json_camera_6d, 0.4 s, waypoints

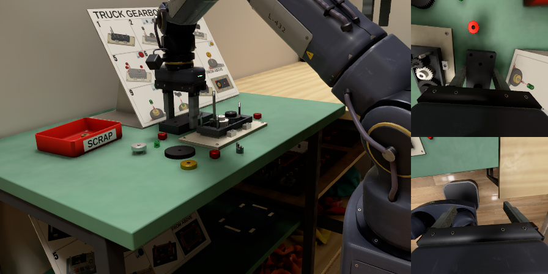R 384 -258 911, 3 95 31, 62 -26 74, 110. L -54 -37 919, 3 95 30, -80 -16 58, 58. Camera 263, -3 -95 -31
{"right": {"position": [0.384, -0.258, 0.911], "rotation": [-0.783, -0.166, 0.599, 0.621, -0.258, 0.740], "gripper": 0.110}, "left": {"position": [-0.054, -0.037, 0.919], "rotation": [-0.596, 0.260, -0.760, -0.802, -0.160, 0.575], "gripper": 0.058}}

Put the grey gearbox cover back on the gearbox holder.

{"right": {"position": [0.384, -0.258, 0.912], "rotation": [-0.783, -0.167, 0.599, 0.621, -0.259, 0.740], "gripper": 0.110}, "left": {"position": [-0.054, -0.043, 0.918], "rotation": [-0.596, 0.261, -0.759, -0.802, -0.162, 0.575], "gripper": 0.047}}
